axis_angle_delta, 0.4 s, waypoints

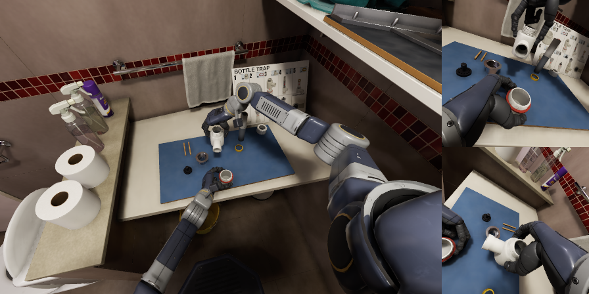R 598 -124 961, 4 -3 -100, 35 94 -1, 51, tips 15 12 125, 24 78 125, 5 79 125, -10 42 56, -22 41 51. L 452 -128 839, 21 -81 -55, -97 -25 0, 52, tips 15 -12 124, 24 -78 125, 6 -80 125, -10 -43 56, -22 -42 51. Base. Head -14 52. Camera 106 -20 1520, 59 -15 -79, -24 -97 0

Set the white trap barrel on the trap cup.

right position: -5.1 0.2 0.0; rotation: -0.08 0.00 1.00 32.2; gripper: 3.7; thumb: 0.2 3.7 -0.9; index: -0.2 -1.9 -0.4; middle: 0.0 -1.8 -0.5; ring: 0.0 0.0 0.0; little: 0.1 -0.1 0.1
left position: 0.0 0.0 0.0; rotation: -0.19 0.32 -0.93 0.5; gripper: 3.8; thumb: 0.2 -3.7 -0.9; index: -0.2 1.9 -0.4; middle: -0.1 1.9 -0.5; ring: 0.0 0.0 0.0; little: 0.0 0.0 0.0
base: 0.0 -0.1 0.0
head: 0.1 0.0
